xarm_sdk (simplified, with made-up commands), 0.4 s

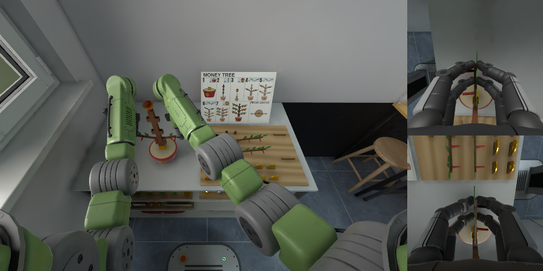R 583 80 184, -4 -19 -98, -100 -2 4, 0, tips 19 -6 146, 18 8 146, -18 7 146, -18 -8 146. L 584 332 187, -2 21 -98, 100 -3 -3, 0, tips 19 8 146, 18 -7 146, -18 -6 146, -18 9 146. Base. Head 0 52. Camera 110 2 788, 61 0 -79, 0 -100 0
right.set_servo_cartesian([583.5, 80.0, 183.8, 177.7, -10.6, -88.6])
right.set_gripper_position(0)
right.move_thumb(18.6, -6.4, 145.7)
right.move_index(18.4, 8.5, 146.3)
right.move_middle(-18.4, 7.4, 145.6)
right.move_ring(-18.4, -7.6, 146.1)
left.set_servo_cartesian([584.2, 332.2, 187.0, -178.2, -12.3, 88.2])
left.set_gripper_position(0)
left.move_thumb(18.6, 7.7, 145.9)
left.move_index(18.4, -7.1, 146.1)
left.move_middle(-18.4, -6.2, 146.3)
left.move_ring(-18.4, 8.7, 145.9)
base.move(0.0, 0.0, 0.0)
head.move(0.0, 52.1)

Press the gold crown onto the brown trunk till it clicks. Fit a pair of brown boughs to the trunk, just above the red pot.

right.set_servo_cartesian([583.6, 79.3, 183.9, 177.7, -10.8, -88.6])
right.move_thumb(18.1, 14.1, 133.7)
right.move_index(18.4, -22.1, 126.3)
right.move_middle(-18.4, -21.1, 128.1)
right.move_ring(-18.4, 18.4, 130.6)
left.set_servo_cartesian([583.5, 333.2, 187.8, -178.3, -12.5, 88.2])
left.move_thumb(18.5, -12.8, 133.9)
left.move_index(18.4, 22.4, 126.7)
left.move_middle(-18.4, 23.8, 126.3)
left.move_ring(-18.4, -18.2, 130.0)
base.move(0.0, 0.1, 0.0)
